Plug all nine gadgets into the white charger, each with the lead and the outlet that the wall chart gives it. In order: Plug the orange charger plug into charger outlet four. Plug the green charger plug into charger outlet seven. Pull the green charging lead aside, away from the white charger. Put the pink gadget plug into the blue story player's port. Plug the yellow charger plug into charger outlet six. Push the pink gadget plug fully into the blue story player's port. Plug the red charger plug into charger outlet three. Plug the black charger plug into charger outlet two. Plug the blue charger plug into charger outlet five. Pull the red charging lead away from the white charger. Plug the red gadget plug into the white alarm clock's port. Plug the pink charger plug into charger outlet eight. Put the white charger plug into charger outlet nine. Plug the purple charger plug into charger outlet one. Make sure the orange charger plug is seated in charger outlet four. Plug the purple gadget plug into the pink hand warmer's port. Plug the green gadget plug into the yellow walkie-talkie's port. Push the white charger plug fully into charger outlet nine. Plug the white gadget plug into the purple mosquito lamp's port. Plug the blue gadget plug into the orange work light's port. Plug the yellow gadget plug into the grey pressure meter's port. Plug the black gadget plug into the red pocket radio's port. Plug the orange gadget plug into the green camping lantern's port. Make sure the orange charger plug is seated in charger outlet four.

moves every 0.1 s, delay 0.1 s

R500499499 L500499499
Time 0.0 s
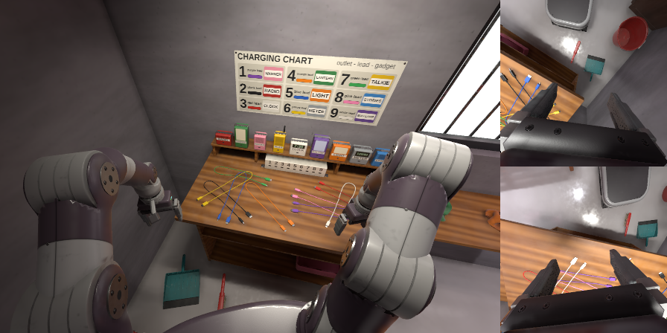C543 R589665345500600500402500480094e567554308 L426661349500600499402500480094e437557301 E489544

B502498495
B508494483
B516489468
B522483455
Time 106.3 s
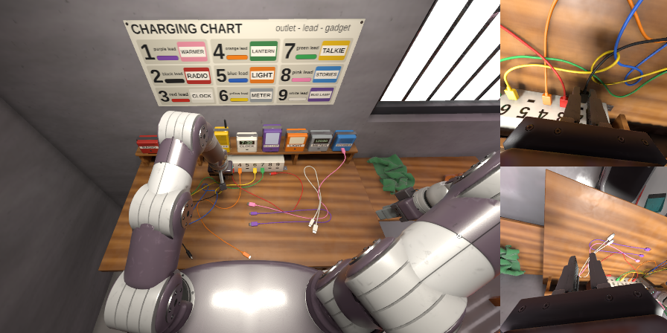C552 R604649323479595524413493451023e574549280 L471690384500596528400500498016e465576332 E500552

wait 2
L499500502500499500500
L499501506
L499501509499499500500
L499500510
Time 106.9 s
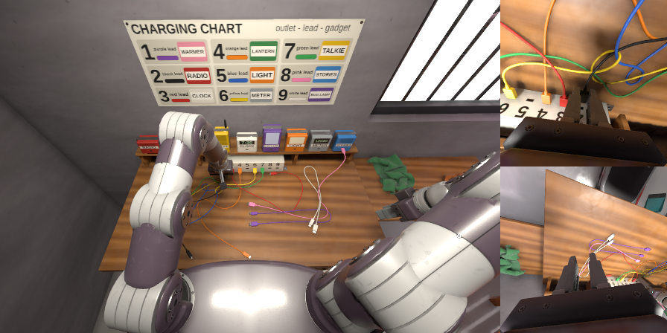C552 R604649323479595524413493451023e574549280 L471691386499596528400500497016e465578333 E500552

L499500509
L499499508
L499498507
L499497508
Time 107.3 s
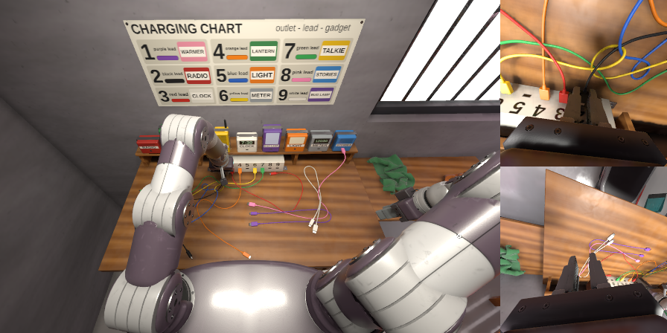C552 R604649323479595524413493451023e574549280 L471691390499596526400500497016e465580334 E500552

L499497508
L499497509
hold
hold
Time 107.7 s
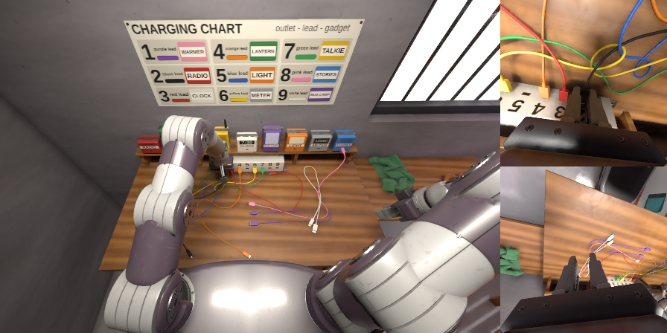C552 R604649323479595524413493451023e574549280 L471691392499597525400500497016e465581336 E500552

hold
hold
hold
L499498501501500500500
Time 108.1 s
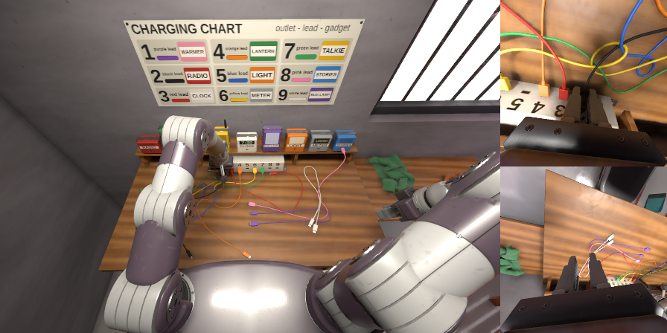C552 R604649323479595524413493451023e574549280 L471691392499597526400500497016e465581335 E500552

L499499498
hold
L499499498500500500500
hold
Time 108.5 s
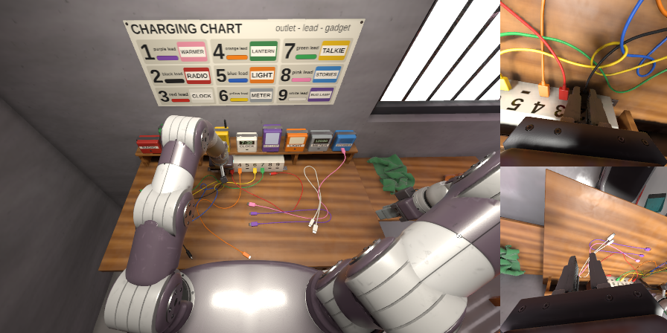C552 R604649323479595524413493451023e574549279 L471691391499596526400500497016e465581334 E500552

hold
L499499498500500500510
hold
hold
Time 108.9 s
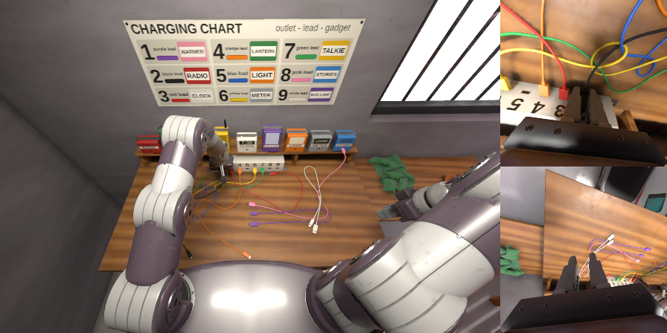C552 R604649323479595524413493451023e574549279 L471691391499597526400500497026e465581334 E500552

hold
L500499499
hold
hold
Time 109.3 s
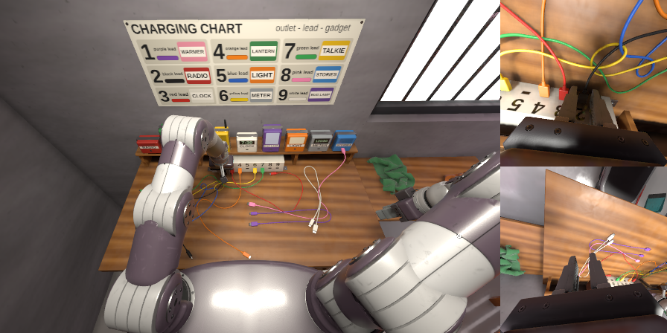C552 R604649323479595524413493451023e574549279 L471691391499597526400500497026e465581334 E500552

hold
R492500498500497500506 L499495496
R483502498500493500510 L499490493
R472505496500489499500 L497482489500501500500
R461508495500485499500 L493474484500502500497
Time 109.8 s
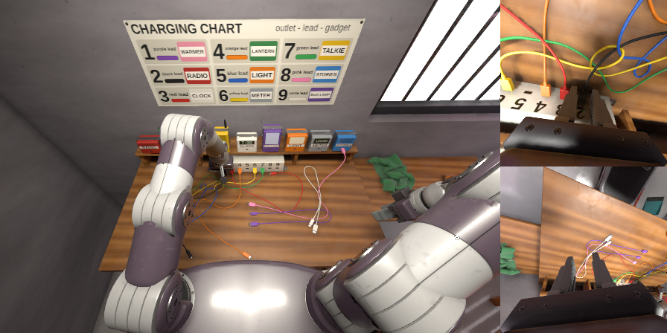C552 R599650322477595522417493445033e571548279 L471688389499597526400500497026e464576332 E500552

R455509494500483500500e495484509 L484471480500504500500e496484493
R453509494500482500500e495484511 L475472476500505500500e483468484
R453510495500483500500e489493507 L469477472500506499500e477470484
R452509495501482500500e487496506 L464482469500507499500e474475483
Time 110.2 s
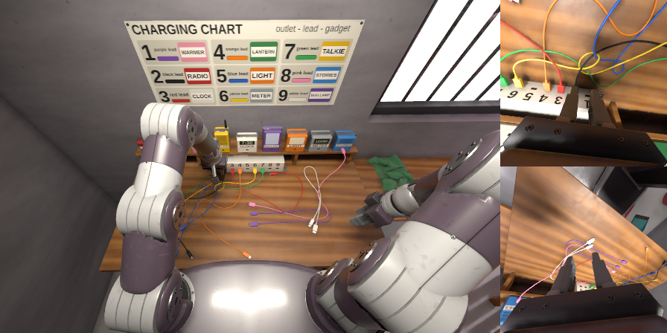C552 R580656320474595515434494425033e567545282 L463677380501596527400501504023e457563325 E500552

R452509494501482500500e487498507 L461486467500507500500e473479482
R453509494501482500500e486499509 L460486466500507500500e473481480
R453509494501482500500e484501509 L461487466500507500500e472484478
R453509495501482500500e483502510 L462488465499507499500e473485478
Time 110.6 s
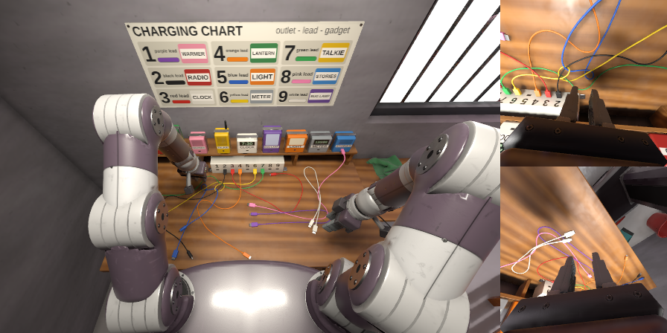C552 R559661318472596508457495410033e560544286 L447671366506596528401502515023e446554315 E500552

R453508495501482501500e482502513 L462488465499507499500
R453509494500482501500e480505511 L461488465500507500500e486495486
R453509494501482501500e477507508 L462488465500508500500e476488476
R453508495501482501500e475507508 L462486465500508499500e477489474
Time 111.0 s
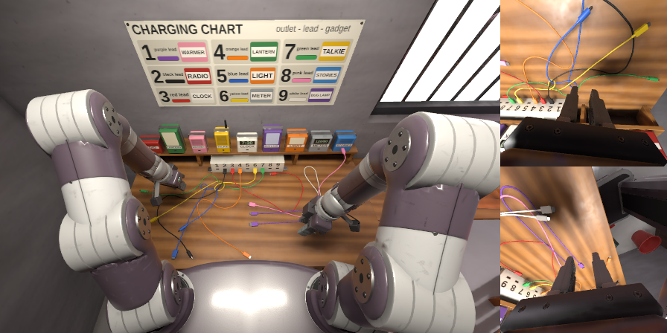C552 R538665316472596500483495402033e551546291 L431665351510596527403503526023e435548304 E500552

R453508495501482501500e474509507 L463486465500507499500e480490474
R453508495501482501500 L463485466500507499500e482491475
R453508495501482501500 L463484467499507499500e484492476
R453508495501482501500 L464483468499507500500e485493476
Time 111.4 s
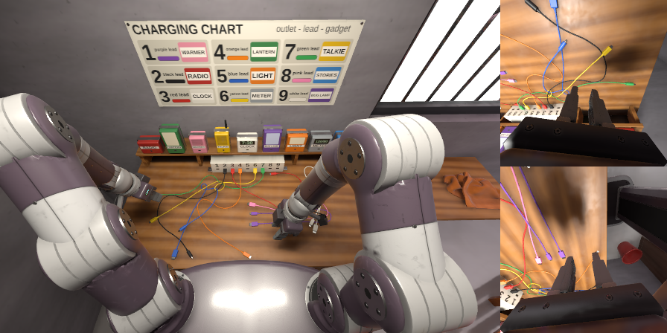C552 R518669313473596493511496401033e538549295 L415658337516595527407505537023e427543292 E500552

R453509495501482501500 L465484468499507500500e487495478
R453509496501482502500 L468485471499507499500e488497481
R453508496501482502500 L476488478499505499500e491498486
R453508496500482501500 L485492485499503500500e495499491
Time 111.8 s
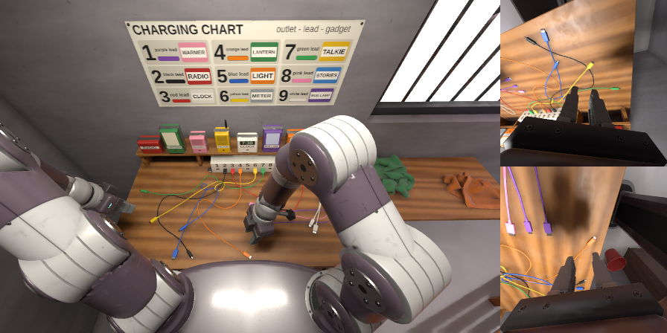C552 R497674311476596487538497408033e523555298 L401651324520595525411507546023e423542284 E500552

R453509496500482501500 L493496493
R453509496501483502500 L499498498
R453508496501482502500
R452508496501482501500
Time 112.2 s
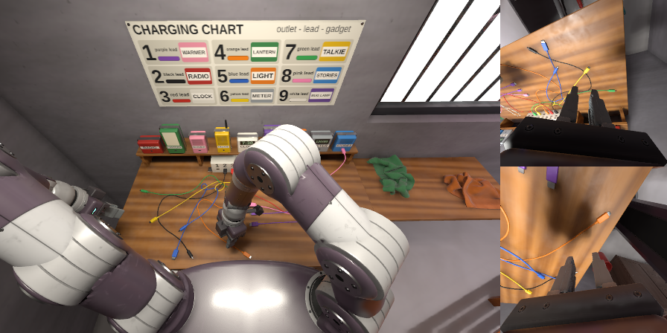C552 R476678309481596482562498422033e508562299 L398650321520595524412507547023e423542283 E500552

R452509495501483501500
R452509495501482502500
R453509496500482502500
R454510496500482502500 L501499499
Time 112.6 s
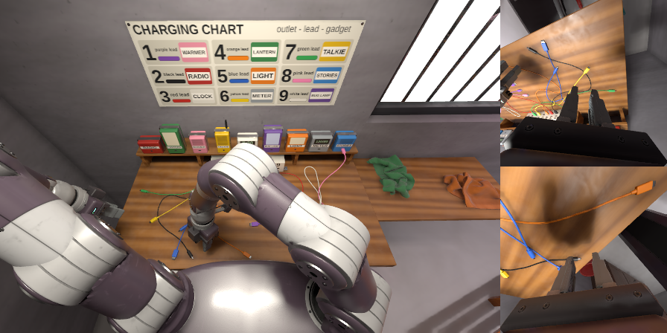C552 R455683306486597478581498442033e495572298 L398650321520595524412507547023e423542283 E500552

R456511496501483502500
R459512496501485501500
R470510497501488501500
R482508498500492502500
